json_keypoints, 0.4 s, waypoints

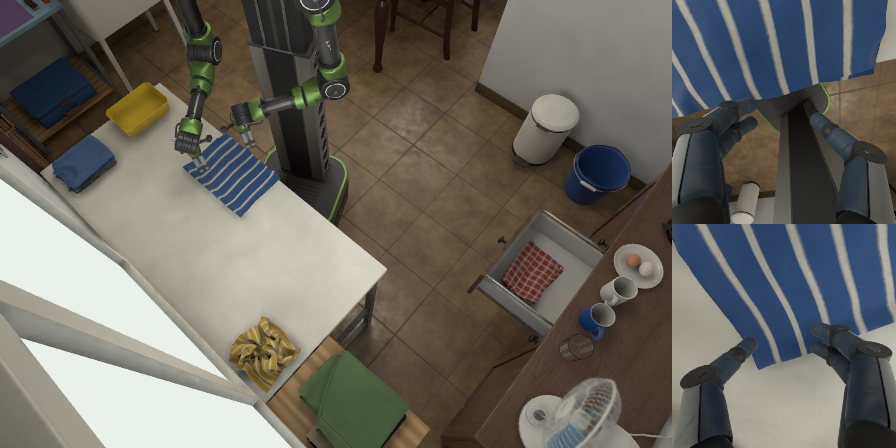R 330 -218 306, -3 2 -100, 67 75 0, 58, tips 0 -39 145, 12 37 146, -12 37 146. L 176 -90 306, 5 -2 -100, -66 -75 -2, 58, tips 0 38 145, 12 -37 146, -12 -37 146. Base. Camera 1078 648 1827, -39 -16 -91, -32 95 -3
{"right": {"points": [333.4, -220.9, 425.8, 303.6, -247.6, 306.0, 355.8, -189.0, 305.7], "thumb": [0.0, -38.5, 145.3], "index": [11.5, 37.2, 146.2], "middle": [-11.5, 36.9, 146.3]}, "left": {"points": [170.6, -87.7, 425.8, 150.0, -119.4, 305.3, 202.1, -60.7, 306.6], "thumb": [0.0, 38.4, 145.3], "index": [11.5, -37.2, 146.3], "middle": [-11.5, -37.2, 146.3]}, "base": [0.0, 0.0, 0.000]}

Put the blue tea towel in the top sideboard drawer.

{"right": {"points": [334.1, -221.4, 425.3, 304.1, -248.2, 305.6, 356.6, -189.4, 305.2], "thumb": [0.0, -38.8, 145.3], "index": [11.5, 37.5, 146.2], "middle": [-11.5, 36.8, 146.3]}, "left": {"points": [171.3, -88.2, 425.6, 150.6, -119.9, 305.1, 202.9, -61.1, 306.3], "thumb": [0.0, 38.6, 145.4], "index": [11.5, -36.8, 146.4], "middle": [-11.5, -37.6, 146.3]}, "base": [15.4, -24.4, 0.205]}
